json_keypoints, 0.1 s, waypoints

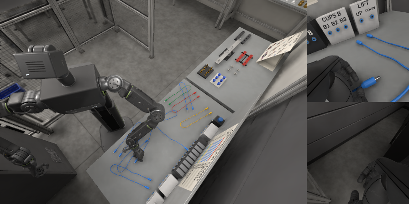R 348 -360 139, 4 52 -85, 72 -61 -34, 9, tips 14 24 91, 14 55 92, 5 36 62, -8 34 56, -18 33 50. L 439 208 8, 22 -28 -93, -78 -62 0, 7, tips 14 -25 90, 15 -53 91, 5 -37 62, -8 -34 55, -18 -32 50. Base. Camera 565 272 1160, -44 15 -89, 29 96 2
{"right": {"points": [343.4, -422.4, 241.7, 337.5, -350.9, 144.4, 358.3, -368.5, 134.5], "thumb": [14.5, 23.9, 90.5], "index": [14.4, 55.0, 91.9], "middle": [4.8, 36.1, 62.1], "ring": [-8.3, 34.1, 55.6], "little": [-18.2, 32.7, 50.1]}, "left": {"points": [412.2, 242.1, 120.2, 428.4, 199.9, 8.2, 449.6, 216.9, 8.2], "thumb": [14.3, -25.2, 90.0], "index": [14.8, -53.4, 91.2], "middle": [4.8, -36.5, 62.1], "ring": [-8.1, -34.3, 54.9], "little": [-17.6, -32.5, 49.9]}, "base": [0.0, 0.0, 0.000]}

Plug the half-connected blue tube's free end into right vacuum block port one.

{"right": {"points": [343.5, -421.8, 241.8, 336.9, -350.6, 144.3, 357.8, -368.1, 134.4], "thumb": [14.5, 23.8, 90.4], "index": [14.1, 55.0, 91.9], "middle": [4.7, 36.1, 62.3], "ring": [-8.4, 33.6, 55.5], "little": [-18.0, 33.1, 49.9]}, "left": {"points": [412.5, 241.1, 107.6, 429.8, 199.6, -4.3, 449.2, 215.1, -4.4], "thumb": [14.3, -27.2, 89.6], "index": [14.8, -51.5, 90.6], "middle": [5.6, -36.7, 62.5], "ring": [-8.1, -34.4, 54.0], "little": [-17.6, -33.4, 49.5]}, "base": [-0.1, -0.1, 0.000]}
